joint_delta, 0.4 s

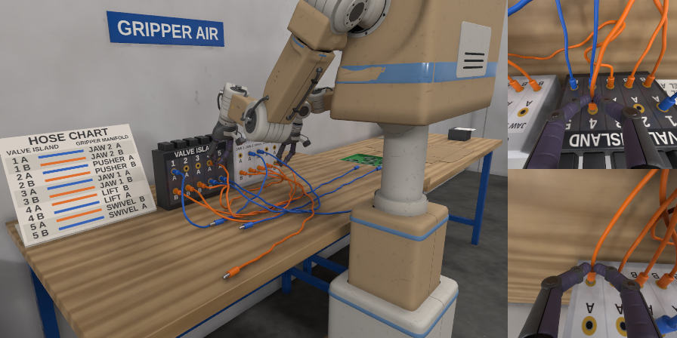R joints 45 5 -34 50 -40 -62 -24, 549 -166 70, 35 1 -94, -2 100 0, 3, tips 0 -10 146, 0 9 147. L joints 33 -1 -20 76 -21 -84 -50, 543 160 139, 41 0 -91, -1 100 0, 1, tips 0 9 147, 0 -9 148. Torso joints 672. Base. Camera -352 835 416, 71 -66 -27, -69 -73 -3

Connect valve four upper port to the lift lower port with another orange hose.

R534482494425523526469497t500507498i500490496 L504518467487517545513499t500488495i500517492 B500500500
